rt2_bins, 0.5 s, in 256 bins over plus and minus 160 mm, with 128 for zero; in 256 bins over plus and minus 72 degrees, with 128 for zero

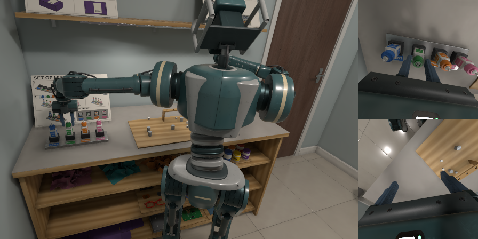R 416 3 256, 0 0 -100, 0 100 0, 110. L 127 724 102, 0 0 -100, 48 -88 0, 34. Base. Camera -767 36 663, 89 11 -44, 17 -98 8

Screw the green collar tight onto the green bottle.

0 128 128 128 128 128 128 0 128 128 127 128 128 56 223 128 128 128
